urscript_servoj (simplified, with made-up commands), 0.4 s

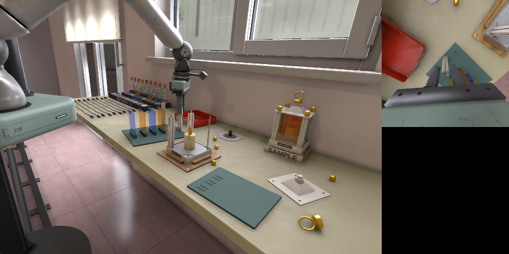R joints -49 45 -10 91 10 45 31, 470 377 839, 0 0 -100, 5 -100 0, 28. Torso joints 498. Base. Camera 715 -400 1052, -23 91 -33, 96 26 5
servoj([-0.8471, 0.7844, -0.1826, 1.5889, 0.1807, 0.7862, 0.5374])
rq_move(190)
set_torso([0.498])
set_base([0.000, 0.000, 0.0000])

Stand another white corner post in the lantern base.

servoj([-0.8416, 0.7830, -0.1781, 1.5924, 0.1849, 0.7812, 0.5319])
rq_move(254)
set_base([0.000, 0.000, -0.0002])
